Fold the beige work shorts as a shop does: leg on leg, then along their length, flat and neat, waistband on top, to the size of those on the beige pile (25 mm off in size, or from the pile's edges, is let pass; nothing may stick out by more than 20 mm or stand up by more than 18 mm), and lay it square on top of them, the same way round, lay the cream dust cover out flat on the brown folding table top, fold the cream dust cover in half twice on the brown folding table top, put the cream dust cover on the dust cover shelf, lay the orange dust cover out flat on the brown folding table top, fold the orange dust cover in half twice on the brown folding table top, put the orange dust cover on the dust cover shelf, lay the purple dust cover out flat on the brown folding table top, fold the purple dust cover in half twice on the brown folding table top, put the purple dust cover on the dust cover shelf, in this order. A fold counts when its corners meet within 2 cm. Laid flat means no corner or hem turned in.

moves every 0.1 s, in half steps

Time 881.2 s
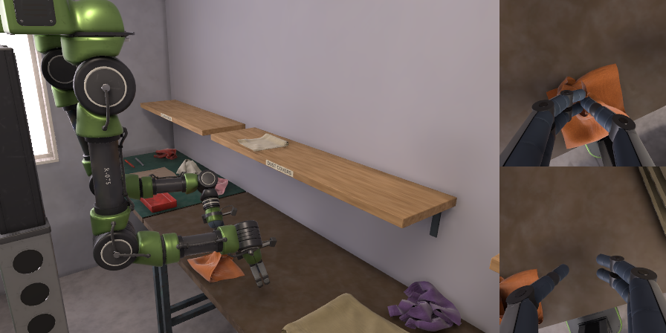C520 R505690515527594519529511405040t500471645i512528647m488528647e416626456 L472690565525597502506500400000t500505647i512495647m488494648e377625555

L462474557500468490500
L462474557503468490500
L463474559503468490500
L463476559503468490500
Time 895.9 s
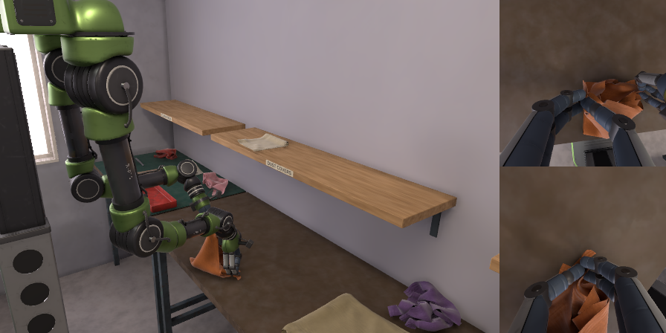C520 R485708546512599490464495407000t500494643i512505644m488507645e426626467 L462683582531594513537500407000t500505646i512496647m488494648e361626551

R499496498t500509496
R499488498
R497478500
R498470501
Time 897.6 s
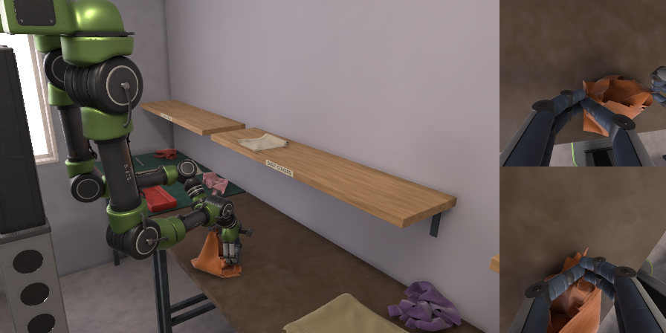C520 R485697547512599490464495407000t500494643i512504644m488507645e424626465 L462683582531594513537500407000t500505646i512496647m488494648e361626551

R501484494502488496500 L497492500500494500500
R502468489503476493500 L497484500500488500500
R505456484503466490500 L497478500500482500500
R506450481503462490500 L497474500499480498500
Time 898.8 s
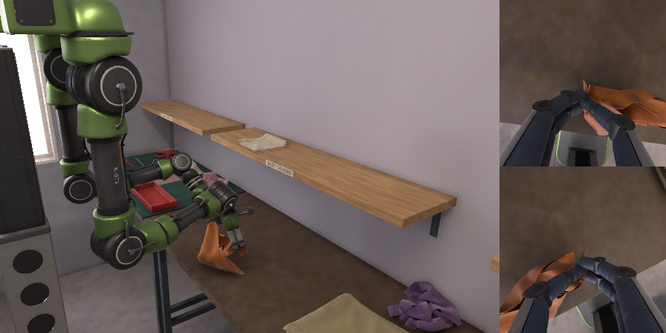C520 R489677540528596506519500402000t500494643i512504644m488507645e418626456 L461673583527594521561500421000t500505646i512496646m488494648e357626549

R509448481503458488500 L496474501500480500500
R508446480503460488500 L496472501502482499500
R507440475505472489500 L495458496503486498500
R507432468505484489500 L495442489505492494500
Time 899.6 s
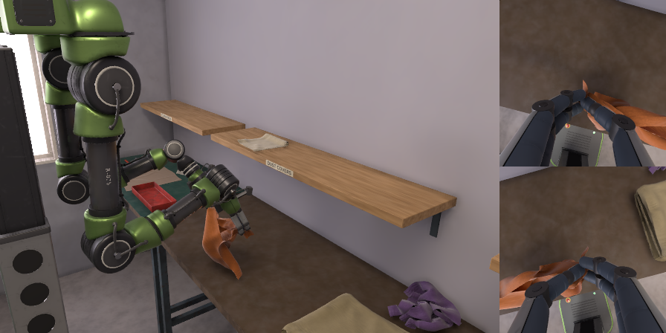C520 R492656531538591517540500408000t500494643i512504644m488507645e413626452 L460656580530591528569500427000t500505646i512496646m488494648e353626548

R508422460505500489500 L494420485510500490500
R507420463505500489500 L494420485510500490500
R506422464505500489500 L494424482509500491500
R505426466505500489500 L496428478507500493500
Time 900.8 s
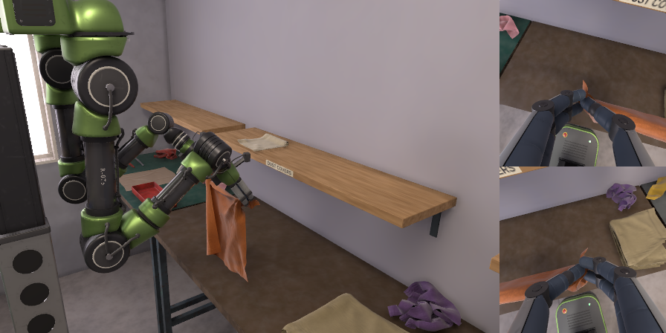C520 R495624516551583522539501408000t500494643i512504644m488507645e411626453 L460623571540583538569500427000t500505646i512496646m488494648e355626549

hold
hold
L499498498
Rt500509496
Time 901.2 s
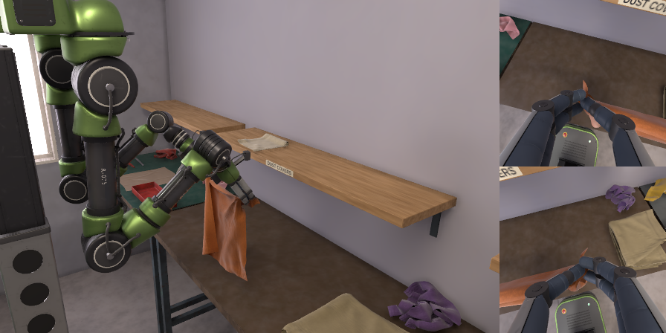C520 R495623516551583522540500408000t500494643i512504644m488507645e411626453 L460623571540583538569500427000t500505646i512496646m488494648e356626550

hold
hold
Rm500490496
hold
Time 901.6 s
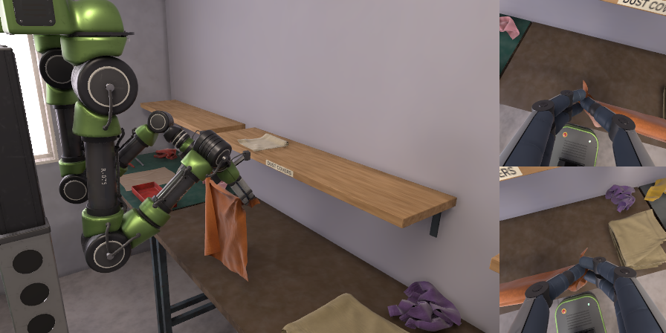C520 R495623516551583522540500408000t500495643i512504644m488507646e411626453 L460623571540583538569500427000t500505646i512496646m488494648e356626550

L498498497
hold
hold
hold
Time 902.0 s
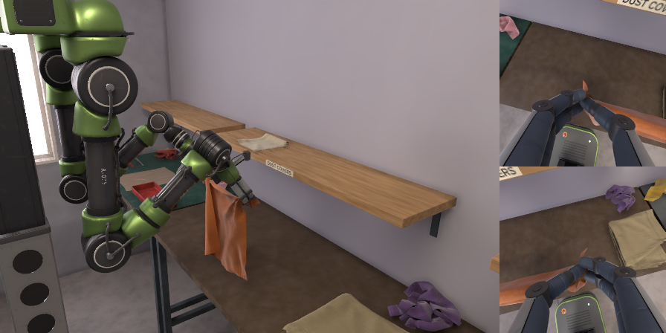C520 R495623516551583522540500408000t500494643i512504644m488507646e411626453 L460623571540583538569500427000t500505646i512496646m488494648e356626550

L497500500
hold
hold
hold
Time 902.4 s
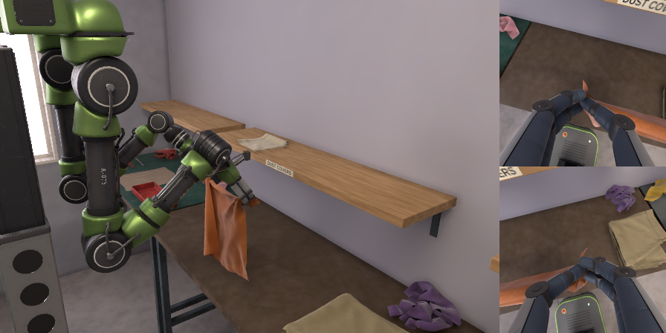C520 R495623516551583522540500408000t500494643i512504644m488507646e411626453 L460623571540583538569500427000t500505646i512496646m488494648e356626550

hold
hold
hold
hold
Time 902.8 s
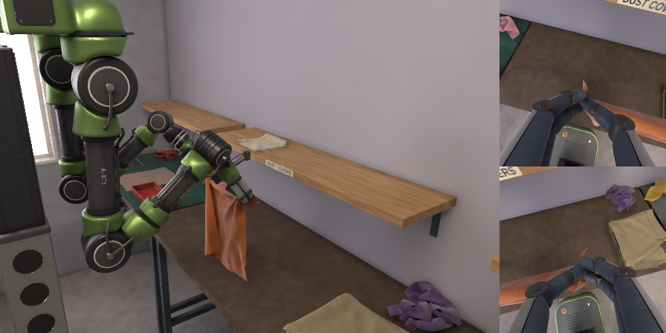C520 R495623516551583522540500408000t500494643i512504644m488507646e411626453 L460623571540583538569500427000t500505646i512496646m488494648e356626550

hold
hold
hold
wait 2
R480504492495500511500 L478504496491500509500
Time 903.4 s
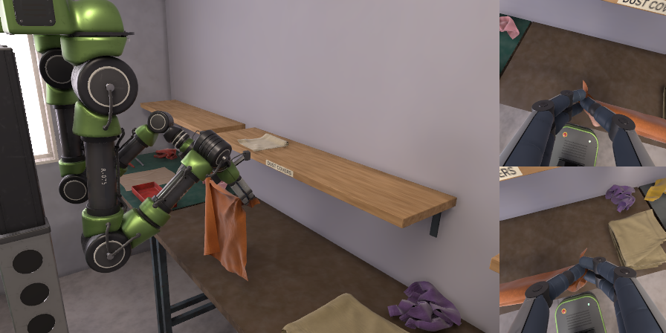C520 R495623516551583522540500408000t500494643i512504644m488507646e411626453 L460623571540583538569500427000t500505646i512496646m488494648e356626550

R462512488490500524500 L458512493481500519500
R448516483486500535500 L441516493474500526500
R442520481483500537500 L434520491472500530500
R440520475485500533500 L433520482476500528500
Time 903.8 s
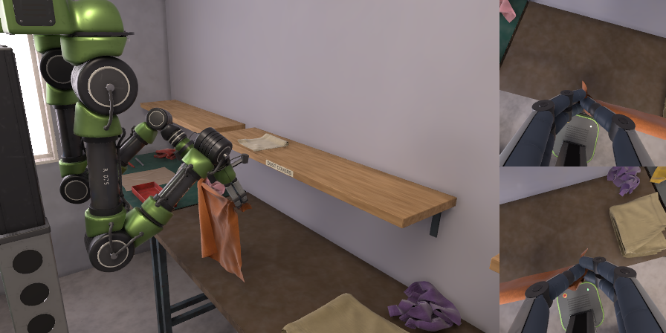C520 R488626514538591517540500408000t500494643i512504644m488507646e413626454 L452625570531591528569500427000t500505646i512496646m488494648e356626549

R439522467487500527500 L434520474479500522500
R437520461489500523500 L434522467484500519500
R437520457492500520500 L435522461486500515500
R437520457491500519500 L436522460486500515500
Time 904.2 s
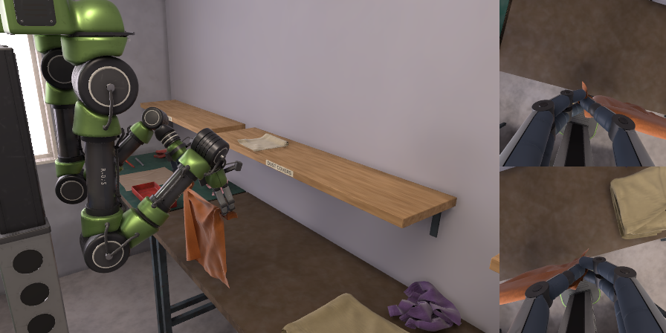C520 R479629508526596511540500408000t500494643i512504644m488507646e410626452 L442629565520596519569500427000t500505646i512496646m488494648e351626548

R441526459493500517500 L441522459488500514500
R456538470496500508500 L455536468493500507500
R472552481500500500500 L472552481500500500500
R485564489504500492500 L483564490505500494500
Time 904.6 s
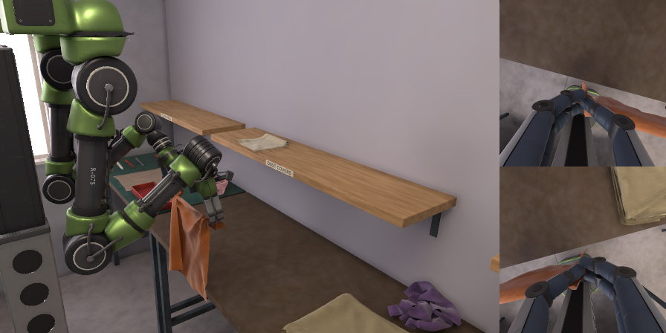C520 R471635503520598509539500408000t500494643i512504644m488507646e401624448 L435634560515598514569500427000t500505646i512496647m488494648e343625546

R489570491505500489500 L489570495510500490500
R493572493505500486500 L492572496512500489500
R495572496507500485500 L494572499512500489500
R505572504505500484500 L505572506511500487500
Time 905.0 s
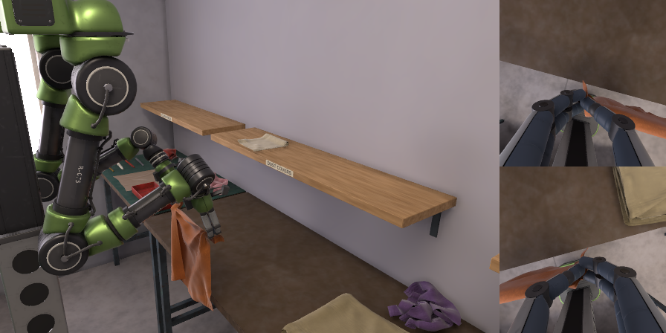C520 R470646502526596511539500408000t500494643i512504644m488507646e390620443 L433645559520596519569500427000t500505646i512496646m488494648e331622544

R518570511507500483500 L519572516512500486500
R530570518507500483500 L531572522514500485500
R536570523509500481500 L536572526514500485500
R539572523509500481500 L539572526514500485500
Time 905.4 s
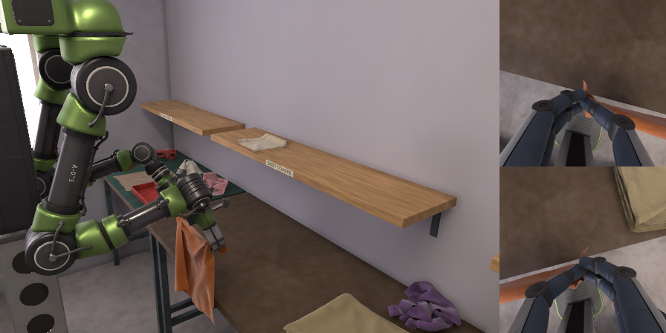C520 R474657505534593515539500408000t500494643i512504644m488507646e387619440 L437657562527593525569500427000t500505646i512496646m488494648e327621544

R538572525509500481500 L538572525514500485500
R538572525509500481500 L538574525514500485500
R539570526507500483500 L539572526514500485500
R544564530505500484500 L544566530513500488500
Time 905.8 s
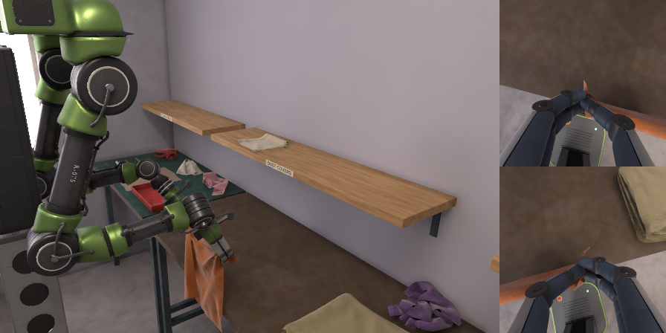C520 R480668509543588519539500408000t500494643i512504644m488507646e388619440 L443668566534589532569500427000t500505646i512496646m488494648e328621544

R549556534505500486500 L549558534510500490500
R553552536505500489500 L554552537507500493500
R554548537504500492500 L557548538507500493500
R557548538504500492500 L557548538505500494500
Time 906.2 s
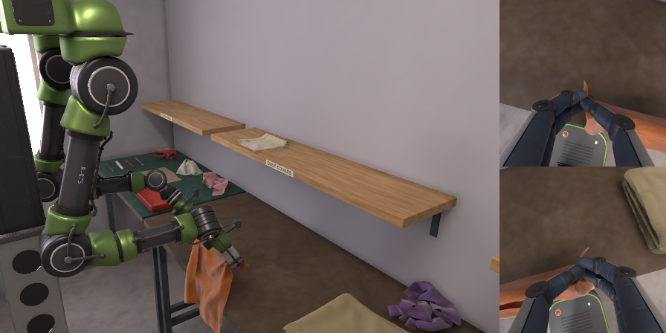C520 R488677514548585521539500408000t500494643i512504644m488507646e394621443 L451677571538586536569500427000t500505646i512496646m488494648e334623545

R557546538504498492500 L557546538505500494500
R556546536504498492500 L555546539505500494500
R556546536503500493500 L554546537505500494500
R554546537503500493500 L553546538507500493500
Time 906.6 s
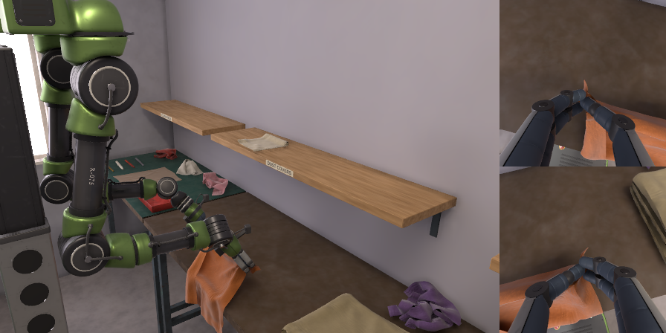C520 R497685520551583522540500408000t500494643i512504644m488507646e402624447 L460684577540583538569500427000t500505646i512496646m488494648e343625546

R555544539503500493500 L554546537507500493500
R558542539504500492500 L557542541507500493500
R561536540504500492500 L561538543507500493500
R562534541504500492500 L563534543507500493500
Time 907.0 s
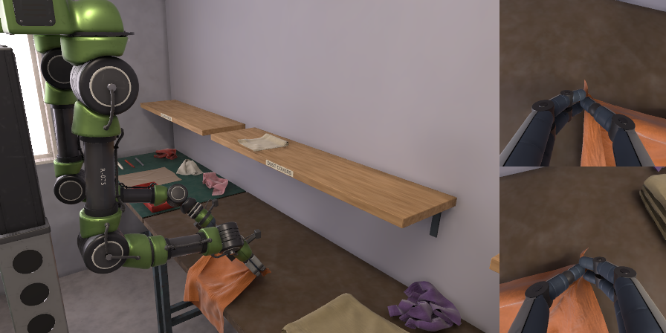C520 R506692526555580524540500408000t500494643i512504644m488507646e411626453 L470691583543580541569500427000t500505646i512496646m488494648e353626548

R565532542503500490500 L563534543507500493500
R565532542505500489500 L563532543508500494500
R565532542505500489500 L563532543507500493500
R563532543506500491500 L564530545507500493500
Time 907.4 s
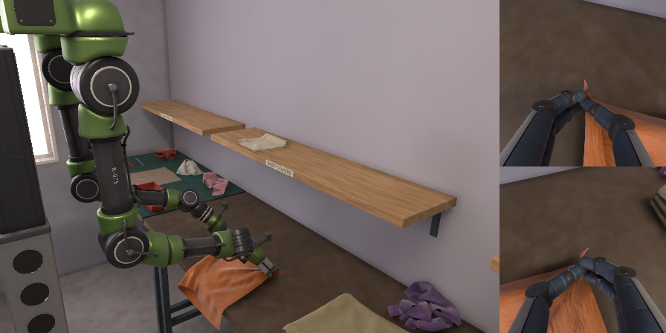C520 R517697533559577525540500408000t500494643i512504644m488507646e421626459 L480697590546577544569500427000t500505646i512496646m488494648e364626552

R562532541504500492500 L563530543505500494500
R558526539504500492500 L558526539505500494500
R554520537503500490500 L553518536507500493500
R550514535503500490500 L549514534507500493500
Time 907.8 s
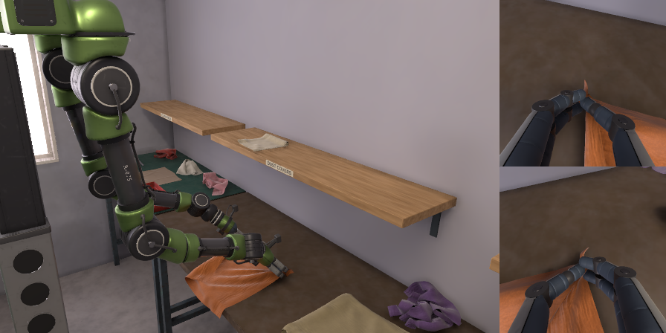C520 R526702540562574527539500408000t500494643i512504644m488507646e432625466 L490702596549574546569500427000t500505646i512496646m488494648e376625556

R548510532503500490500 L546512533507500493500
R547510530504500492500 L546512533507500493500
R547510530504500492500 L545512532507500493500
R547512530504500492500 L547512530508500494500
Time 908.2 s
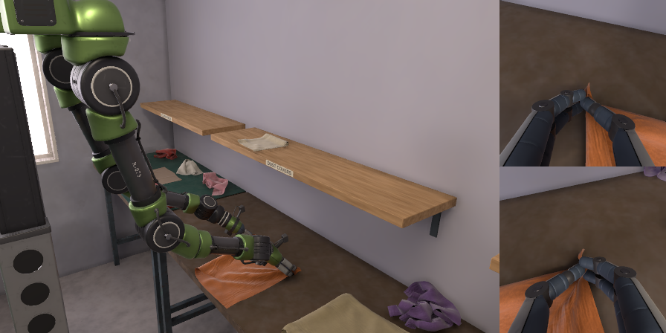C520 R534704545565570528539500408000t500494643i512504644m488507646e441623471 L498704601552570549568500427000t500505646i512496646m488494648e386622560

R544510530503500490500 L543510528508500494500
R532508521503500493500 L531506522
L517502513
hold
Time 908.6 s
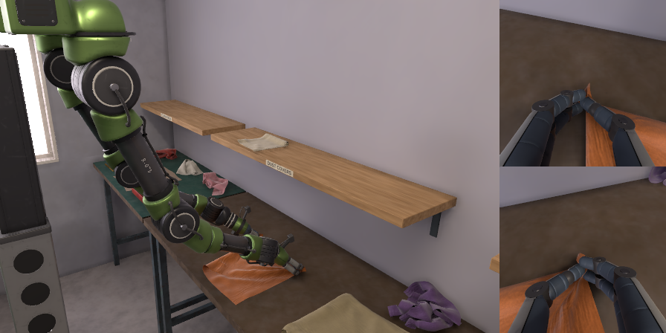C520 R540705549568567529539500408000t500494643i512504644m488507646e448620477 L504705605554567551569500427000t500505646i512496646m488494648e395618564

R500496500
hold
hold
Rm500491496 Lt500483491i500511495m500516492
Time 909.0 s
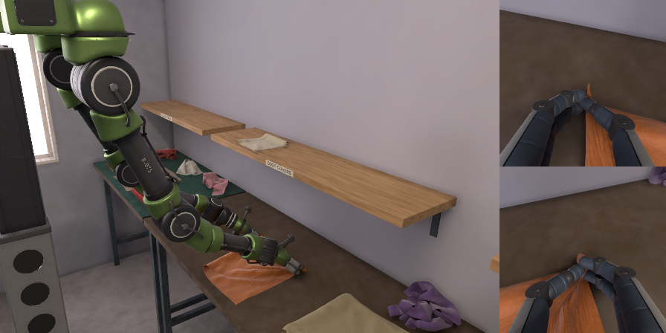C520 R540705549568567529539500408000t500494643i512504644m488507646e449620477 L504705605554567551568500427000t500505646i512496646m488494648e395618564

R499500498t500500499i500504501m500499499 Lt500494495i500502498m500506496
R499500498t500484502i500517503m500514501 Lt500514499i500487500m500488499
Rt500478503i500522503m500521501 Lt500522500i500473501m500474500
Rt500474502i500523502m500523501 Lt500528500i500473501m500476499
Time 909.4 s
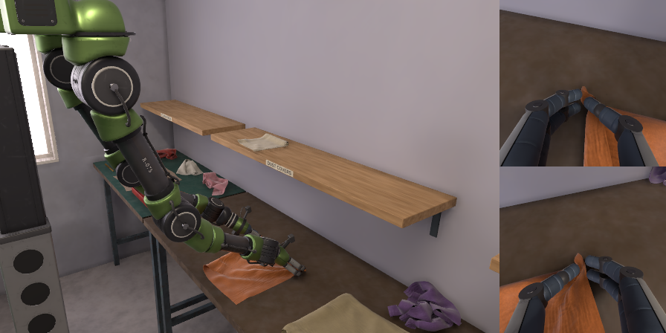C520 R541705549568567529539500408018t500482645i512516646m488517646e449620477 L504705606554567551569500427013t500515645i512485646m488485648e395618564

Rt500483501i500517500m500516500 Lt500520500i500481500m500481499
Rt500491500i500510500m500509500 Lt500510500m500491499
Li500497500
hold
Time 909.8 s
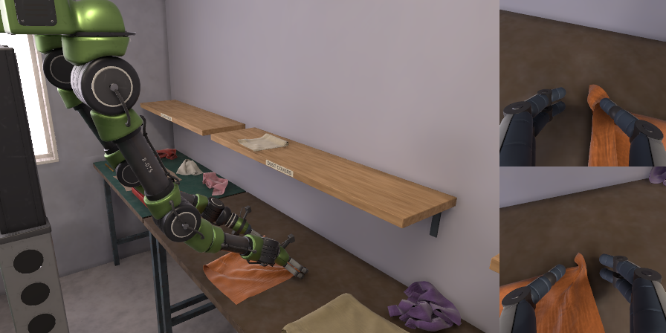C520 R541706549568567529539500408050t500466645i512533647m488533647e449620477 L504705606554567551568500427050t500534646i512467647m488467647e395618564

hold
R497500500
hold
R497502500
hold
L497496500
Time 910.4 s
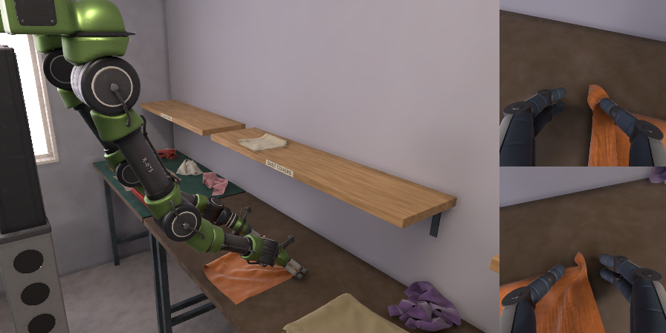C520 R540706549568567529540500408051t500466645i512533647m488533647e449620477 L504705606554567551568500427050t500534646i512467647m488467647e396618564

R497490500 L496488498
R496478498 L495478496
R495468496 L495470496
R494462495 L494468495
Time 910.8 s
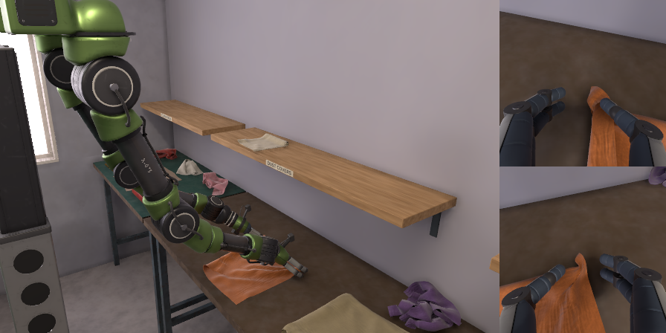C520 R540704549568567529540500408051t500466645i512533647m488533647e447620476 L504703605554567551568500427050t500534646i512467647m488467647e393619563

R494462495 L495466496
R493462493 L491468491498500501500
R487464485498498504500 L479468471493502507500
R480468475496496508500 L463470445486506515500
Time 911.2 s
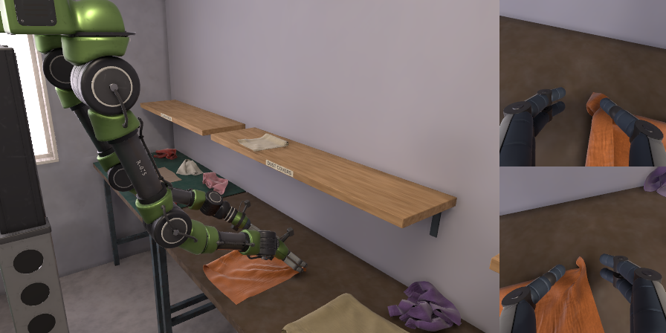C520 R539698548568567529540500408051t500466645i512533647m488533647e443622473 L503698604553568550568500427050t500534646i512467647m488467647e388621561

R475468466494494512500 L448472424482508520500
R471470460493494515500 L439474416480510524500
R469470458493496515500 L438476414480510527500
R468472459492496516500 L439476413478510528500
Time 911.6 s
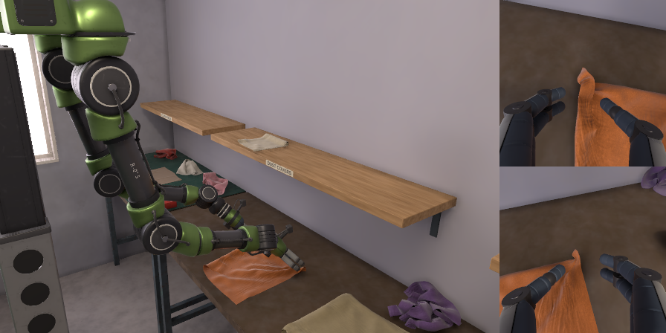C520 R535694542562573529543500410051t500466645i512533647m488533647e438624468 L494694591547579540564501423050t500534646i512467647m488467647e378624556

R471472460492496516500 L439476413478508528500
R471472460492494516500 L438478411478510528500
R469472461492494516500 L439476413478510528500
R469472461492494516500 L438476411478510528500
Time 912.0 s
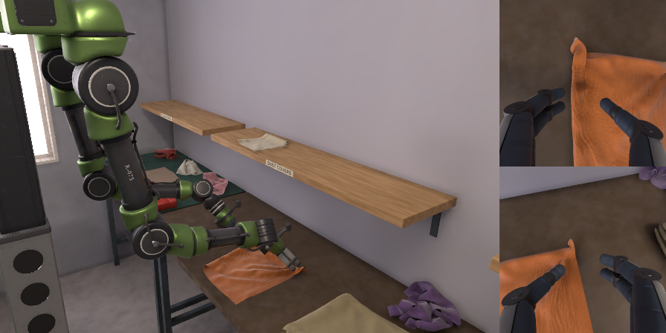C520 R530690536555579528545500411051t500466645i512533647m488533647e433625465 L485691577536589528560501420050t500534646i512467647m488467647e372626553

R468472459491494514500 L440476410478510528500
R470474462492494513500 L442478413479510525500
R477480472494496509500 L459482436484508519500
R485488483497498507500
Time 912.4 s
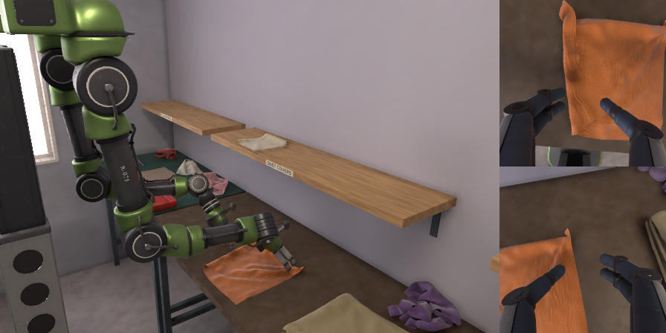C520 R526686530548584526548500412051t500466645i512533647m488533647e430626463 L476688564525595517556500417050t500534646i512467647m488467647e368626552

hold
hold
hold
hold
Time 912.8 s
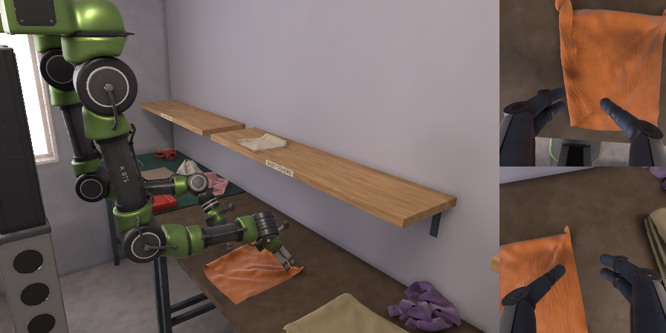C520 R525685529546585526548500412051t500466645i512533647m488533647e430626463 L475688562523596515555500416050t500534646i512467647m488467647e367626552

L494518495501504504500t500499500i500501500m500501500
L489536488499508508500
L487550482498512511500
L486556481499512513500
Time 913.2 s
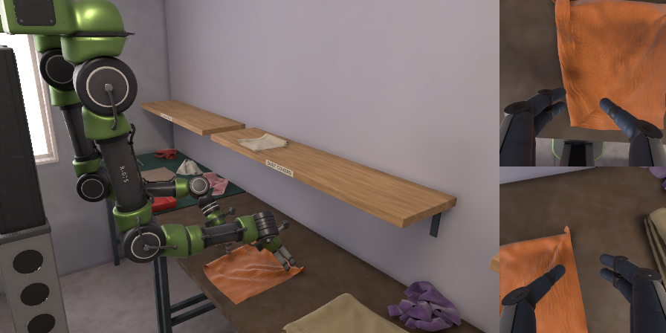C520 R525685529546585526548500412051t500466645i512533647m488533647e430626463 L474692561520597514552501415049t500534646i512468647m488468647e369626552

L486558481499514513500
L486556481499514513500
L492548486
L494538492499506506500
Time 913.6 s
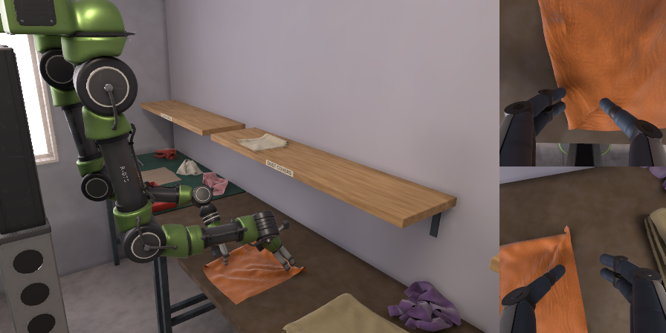C520 R525685529546585526548500412051t500466645i512533647m488533647e430626463 L472701558514598513546505411049t500534646i512468647m488468647e372625552

L498530497
L497526500
L497526500
L496526501
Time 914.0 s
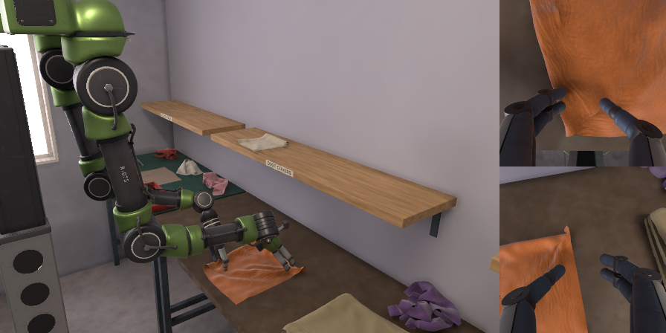C520 R525685529546585526548500412051t500466645i512533647m488533647e430626463 L472706557513598512545505411049t500534646i512468647m488468647e374625553

hold
hold
hold
hold
Lt500496500i500504500m500504500
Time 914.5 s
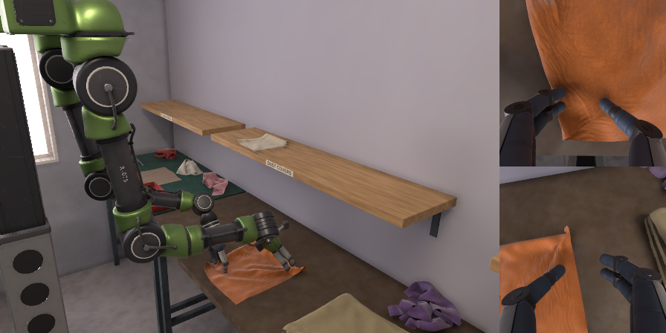C520 R525685529546585526548500412051t500466645i512533647m488533647e430626463 L471708557514598512545505411049t500533646i512468647m488468647e375625553

Lt500488500i500512500m500512500
Li500512500m500512500
Lt500488500i500512500m500513500
Lt500488500i500512500m500512500
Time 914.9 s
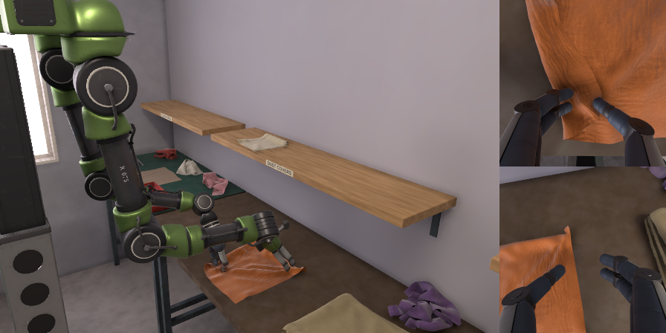C520 R525685529546585526548500412051t500466645i512533647m488533647e430626463 L472708557514598512545505411027t500523646i512479647m488479647e375625553

Lt500496499i500503499m500504499
Lt500493497i500506498m500507498
Lt500491497i500507498m500509497
hold
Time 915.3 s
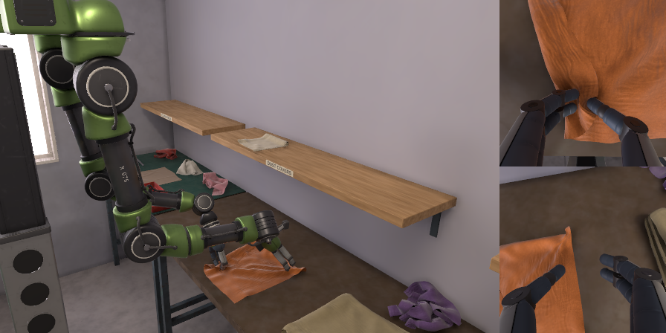C520 R525685530546585526548500412051t500466645i512533647m488533647e430626463 L471708558513598512545505411010t500513644i512487645m488486646e375625553

L499500498t500495499
hold
Lt500501501i500500501m500501501
Lt500502501i500499501
L497498500t500501501
L497496500t500499500i500501500m500502500
hold
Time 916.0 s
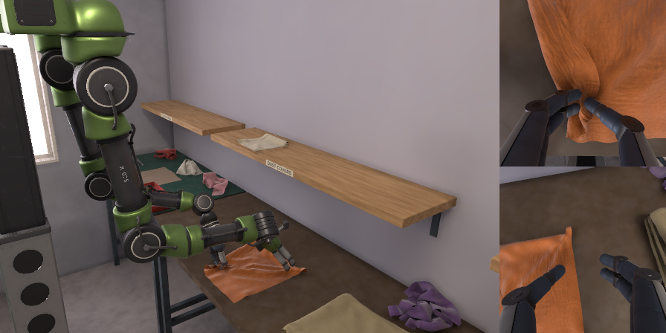C520 R525685529546585526548500412051t500466645i512533647m488533647e430626463 L471708557513598512545505411004t500511644i512490646m488490646e375625553

Lt500499500m500501500
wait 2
Lt500497499i500502499m500503499
Li500503499
Lt500497499m500504499
Lt500497499
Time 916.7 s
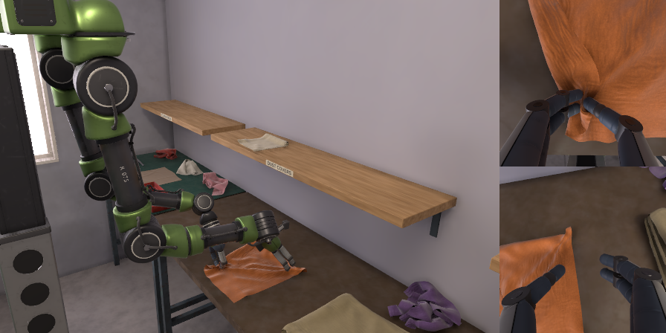C520 R525685529546585526548500412051t500466645i512533647m488533647e430626463 L471707557513598512545505411001t500509644i512492645m488491646e375625553

L500494500
L498486501
L498478501i500503499
L497474502
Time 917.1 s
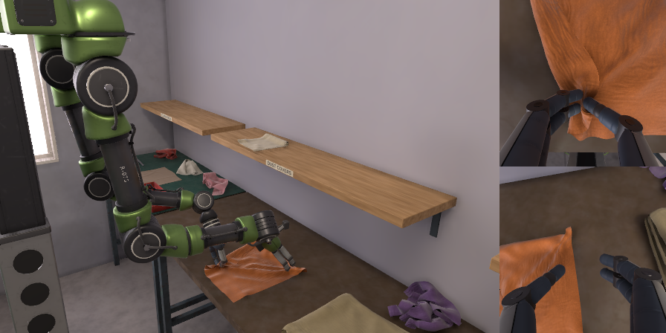C520 R525685529546585526548500412051t500466645i512533647m488533647e430626463 L471705558513598512545505411000t500509644i512492645m488491646e374625553

L497470502
L495470504
L490466507503498500500
L481464514508494504500
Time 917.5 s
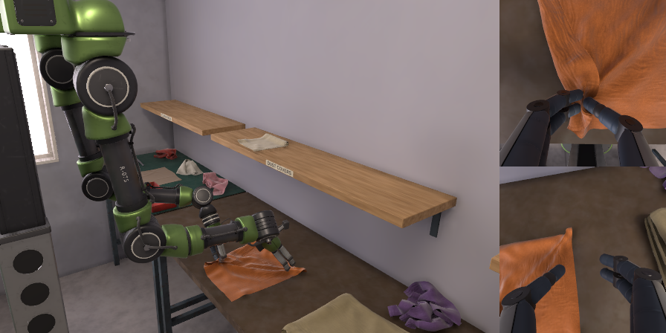C520 R525685529546585526548500412051t500466645i512533647m488533647e430626463 L471701558513598513545505411000t500509644i512492645m488491646e372625553

L471460521514492505500
L464460526517490507500
L463458527519490506500
L461458528519490506500
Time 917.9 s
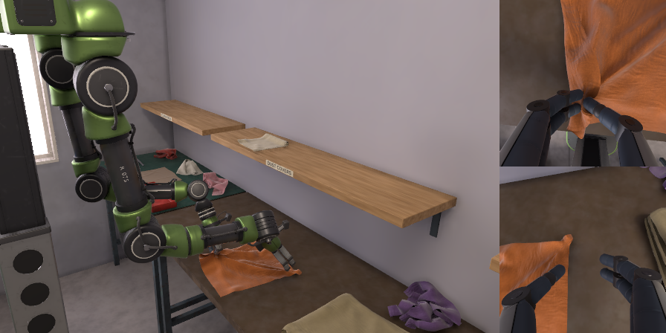C520 R525685529546585526548500412051t500466645i512533647m488533647e430626463 L465695563509597522549515414000t500509644i512492645m488491646e368626552

L460468527519490506500
L460484524517492507500
L460500519517492510500
L461508518516494508500
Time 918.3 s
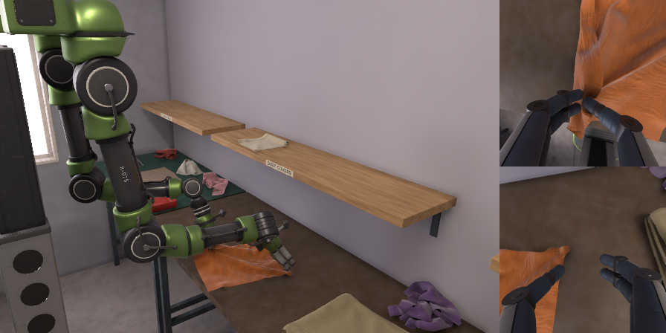C520 R525685529546585526548500412051t500466645i512533647m488533647e430626463 L459692567504595531552525418000t500509644i512492645m488491646e363626551

L463512517514494509500
L461514518514494509500
L463516517513494508500
L466520515509496506500
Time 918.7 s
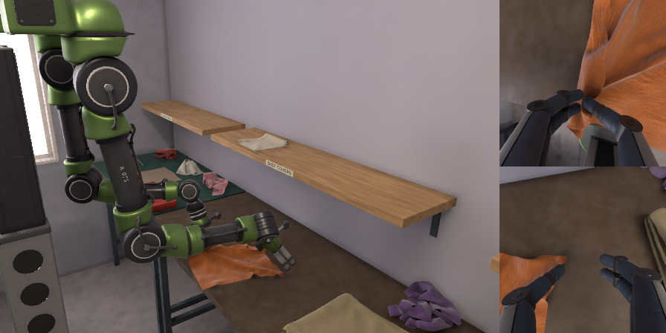C520 R525685529546585526548500412051t500466645i512533647m488533647e430626463 L454694570499592538554533422000t500509644i512492645m488491646e360626550

L471522511
L474524512
L480520510
hold
